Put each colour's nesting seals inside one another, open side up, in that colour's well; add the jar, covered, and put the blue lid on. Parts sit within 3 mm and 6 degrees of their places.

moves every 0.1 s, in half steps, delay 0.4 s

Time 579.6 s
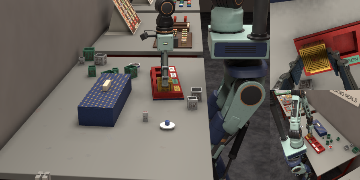C520 R527632641500600500501500600057e561481650

hold
hold
hold
R501500503500500500510
hold
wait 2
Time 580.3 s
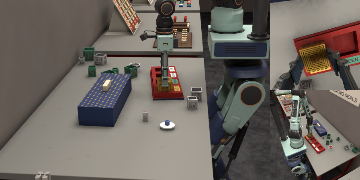C520 R527633641500600500501500600057e561481650

R500496500
R500480500
R499464495
R495454474501500503500
R485456447500504504465
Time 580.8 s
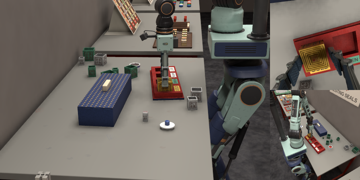C520 R527632641500600500501500600067e561481650

R477478421500506507500
R471500404499506509500
R472510398499506509500
R472510398499506509500
R471510399501506510500
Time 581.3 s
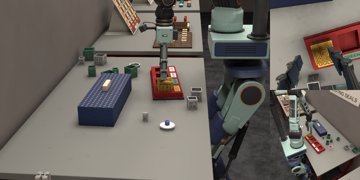C520 R524623631496600500504500600059e570478649

R470512398501506510500
R471510399498506511500
R472510402498506511500
R473510412499506509500e515546444
R480512428499504506500e511542453
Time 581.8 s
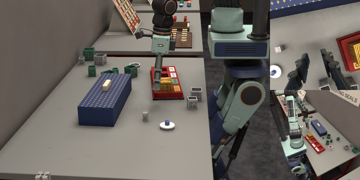C520 R516625606489599502509499600032e572486634

R486516452
R493518477498502503500
R497512494
hold
hold
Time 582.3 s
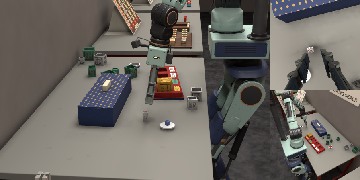C520 R510629583482598503514500599032e575498619

hold
R495504501500498500500
R489510503
R486512504500498500500
R488514505500498500500
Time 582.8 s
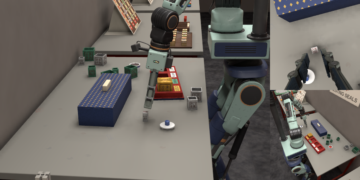C520 R509631581481598502514500599032e575501616

R492524502
R497532501
R500526500
R500512500
R500504500
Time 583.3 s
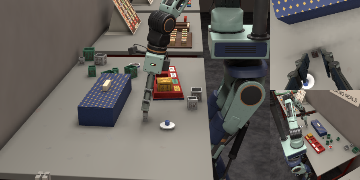C520 R506635582481598502513500599032e572503615

hold
hold
R500500500500500500468
hold
hold
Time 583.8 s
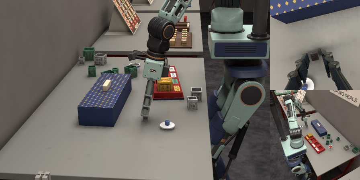C520 R506638582481598502513500599032e570505614

hold
hold
hold
R500496500
R499480502
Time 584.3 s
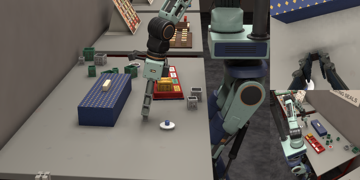C520 R506638582481598502513500599017e570505614

R499460506
R495438513
R489422526
R481420547
R472430567
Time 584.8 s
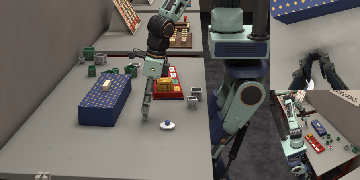C520 R506634583481598502513500599017e571503615

R463448583500498500500
R458464591
R457480596
R456492597
R456500597502500501500
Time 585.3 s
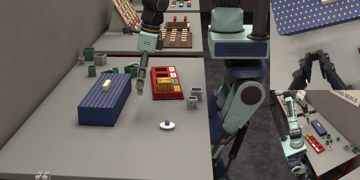C520 R500616597481598501512501599017e572489629

R455504599502498501500
R458506598
R459506597
R458508598502500501500
R455506599
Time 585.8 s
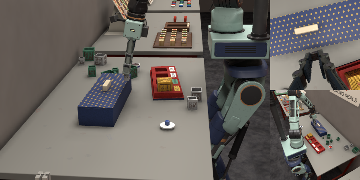C520 R489613623481598501511501599017e563484642

R455506599e462506536
R455506599502498501500
R458506598
R458506598
R458506598
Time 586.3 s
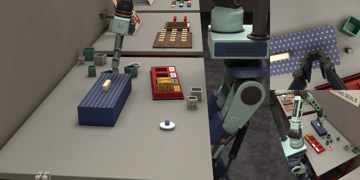C520 R477615650481598501510501599017e553484653

R455506599
R458506598500498500500
R458506598
R457506600
R456506597
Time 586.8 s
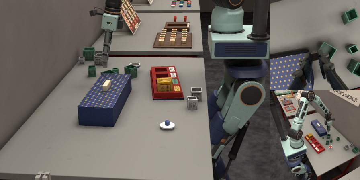C520 R466617677481598502509500600017e542487666

R458506598502500501500
R458506598
R458506598502498501500
R458506598e466540550
R457506600e468544551
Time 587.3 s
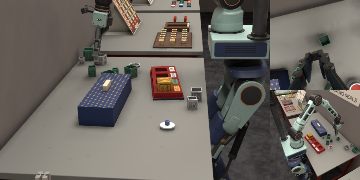C520 R454619703481598501508500600017e532494680

R457506600e470548554
R457506600e471552557
R459506597501498503500e473558558
R462508587
R468510574
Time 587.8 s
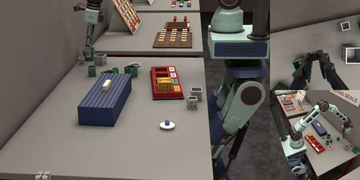C520 R444621727482598501507500600017e524503691

R478512550
R488516528
R494510510
R498504503
hold
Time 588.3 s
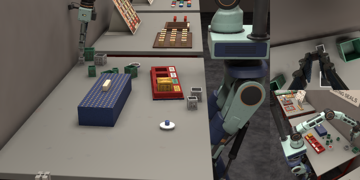C520 R434624751481598501506500600017e517521708

hold
R500502500
R502506501
R503510502
R502512501
R500512500
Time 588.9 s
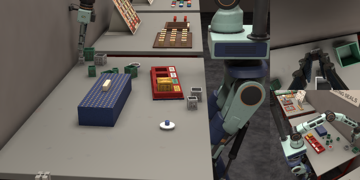C520 R433626752480598501506500600017e516523709

R500512500
R500510500
R500510500
R500508500
hold
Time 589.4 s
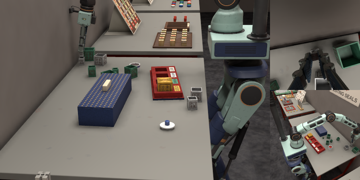C520 R433629753481598501506500600017e516524709

hold
hold
R500506500
R498514499
R498518499
R500518500
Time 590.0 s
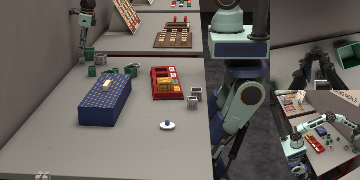C520 R433631753480598501506500600017e515525710

R502516501
R500510500500500500520
hold
hold
hold
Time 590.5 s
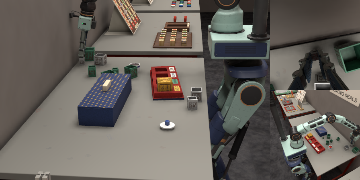C520 R433635753481598501506500600017e515527710

R500502500
R500508500
R500514500500500500463
R500512500
hold
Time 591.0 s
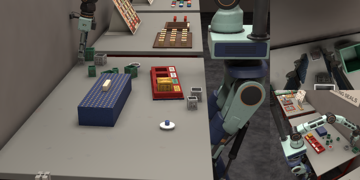C520 R433635753481598501506500600037e514528710

hold
hold
hold
R502496501
R502480501
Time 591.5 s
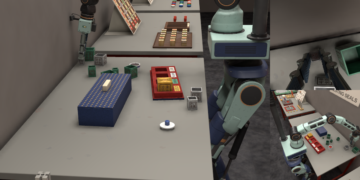C520 R433638753481598501506500600026e514529711

R500458500
R500436500
R500426500
R500430500
R500442500
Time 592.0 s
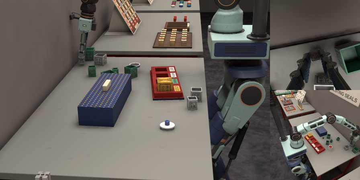C520 R433635753481598501506500600025e514528710

R500468500
R500488500
hold
hold
B499500500
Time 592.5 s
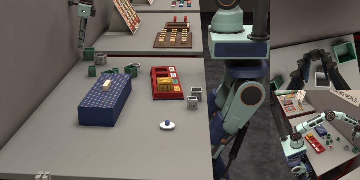C520 R433618753481598501506500600025e518519709

B491498498
B478495494
B469493491
B470493492
B482496495
hold
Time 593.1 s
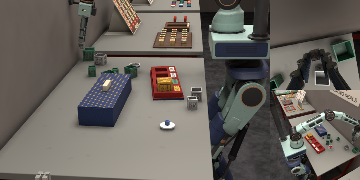C520 R438618754481598501507500600025e522519710

hold
hold
hold
hold
hold
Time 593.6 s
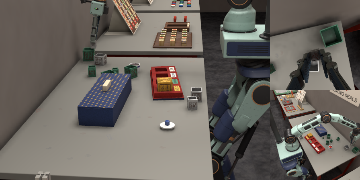C520 R448618758481598502508500600025e531519712

R512498484
R523498465
R535496444500498500500
R547498433
R554498420
R558498414501498498500
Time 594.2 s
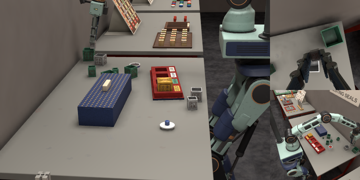C520 R449618756480598502508500600025e533515710

R562498411499496497500
R562500411
R561498413498498499500
R559498412
R561498413
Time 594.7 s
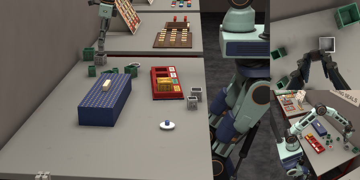C520 R463618736480598502507499600025e542498697

R561500413499498497500
R561498413
R560498410498498499500
R560498410498498499500
R559500412498496499500
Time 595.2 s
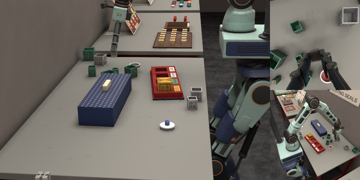C520 R479618712480598502506499600025e553486686

R561498413
R562498411
R561498413499498497500
R559500412
R562500411498498499500
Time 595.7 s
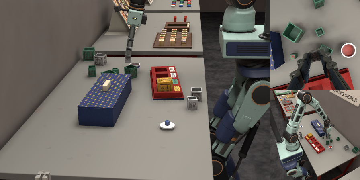C520 R494617691480598501504500600025e563480678

R562498411e548490459
R561498413500498500500e546492458
R560498410e545494464
R560498410498498499500e543496467
R563498409498496499500e543498470
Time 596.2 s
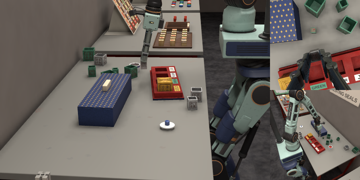C520 R512617664480598500502500600025e577476665

R562498411e542500472
R562498411e543504470
R561498413499498497500e539504470
R562498411
R564500412498498499500
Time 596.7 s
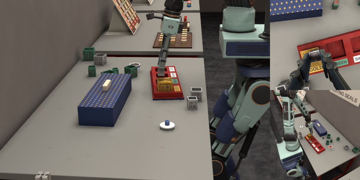C520 R528617641480598500500500600025e589475656

R563504414
R554514425498498499500
R540524440
R523528465498498499500
R512526484
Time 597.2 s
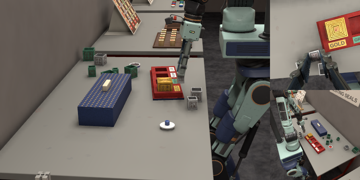C520 R543617619480598500499499600025e598476648

R505518496
R500508500
hold
hold
hold
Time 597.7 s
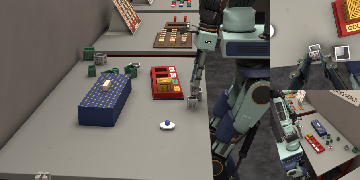C520 R552623606480598500497500600025e602481638

R492496502
R484494504
hold
hold
R500500500
hold
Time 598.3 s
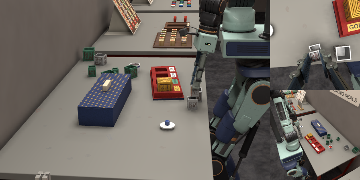C520 R551624606480598499497500600025e602481638

hold
hold
hold
R501504498
R501508498
R499510497
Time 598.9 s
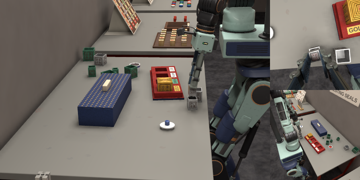C520 R550624606481598499497500600025e601481638

R500510500
R500510500
R500510500
R500510500
R500508500
R500504500
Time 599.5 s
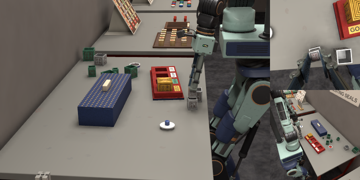C520 R550626606481598500497500600025e600483636

hold
hold
R500506500
R500512500
R500520500
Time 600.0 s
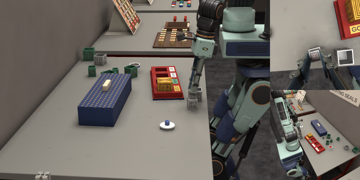C520 R550628606481598500497500600025e599484634

R500524500
R500520500
R500510500500500500520
hold
R500500500
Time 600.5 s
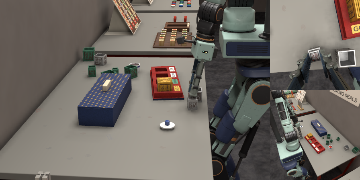C520 R550632606480598500497500600025e597486631

hold
hold
hold
R500502500499500497500
R498506499500500488500
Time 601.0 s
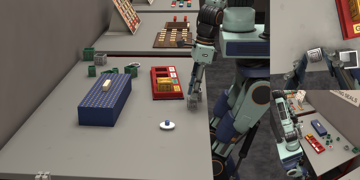C520 R550634606480598500497500600045e596487630

R496508500501500479500
R495510501501500475500
R496510500500500477500
R496506500499500486500
hold
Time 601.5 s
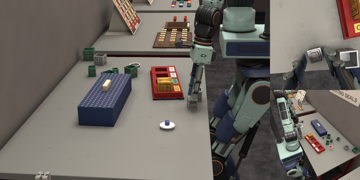C520 R550635606488599500497500600045e589487632

hold
R502500501500500500460
R500500500500500500460
R500500500500500500460
R500500500500500500466
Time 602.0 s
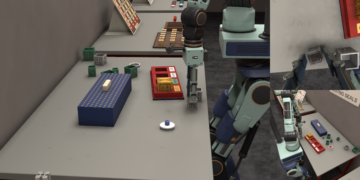C520 R549636606500600500497500600045e580488634

hold
hold
R500496500
R502482501
R501464503
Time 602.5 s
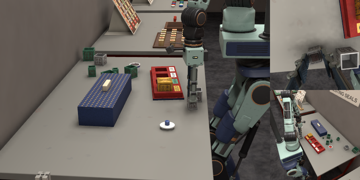C520 R549636606500600500497500600033e580488634

R504444514500504500500
R506430525500506500500
R515434546500510500500
R520450565501512498500
R521472571501514498500
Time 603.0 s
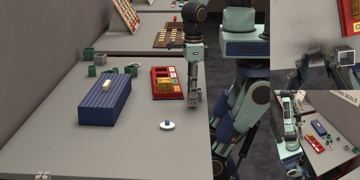C520 R549631607500600500498500600033e582486636

R518490564502514501500
R513508545502510501500
R507516523
R502514508
R501506503
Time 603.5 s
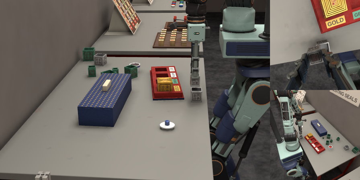C520 R554619621500600499509501600033e590476653

R500500500
hold
hold
hold
R503500499
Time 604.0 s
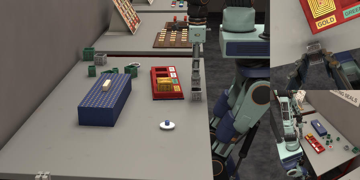C520 R555621626499600500511500599033e590475654

R504504498
R505508499
R504508498
R503508499
R500510500
R499510502
R500510500
R502506501
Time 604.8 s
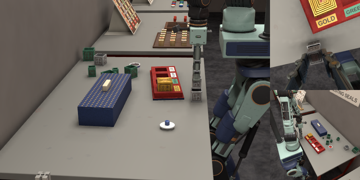C520 R556623625499600500511500599033e589476652

R502502501
hold
hold
R500506500
R500512500
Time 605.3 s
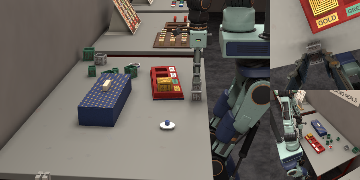C520 R556626625499600500511500599033e588477650

R500516500
R500518500
R500518500
R500516500
R500512500
